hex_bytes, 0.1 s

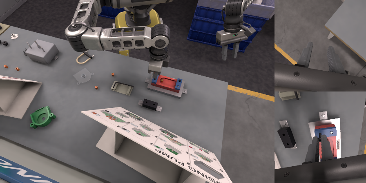R 68 581 422, 0 100 0, 26 0 97, 7. L 408 572 513, 21 90 -37, -98 16 -15, 34. Base. Camera 673, -2 86 50, 100 2 0

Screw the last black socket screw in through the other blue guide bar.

8007FB848800800800FED800800800800800800B1B800800800
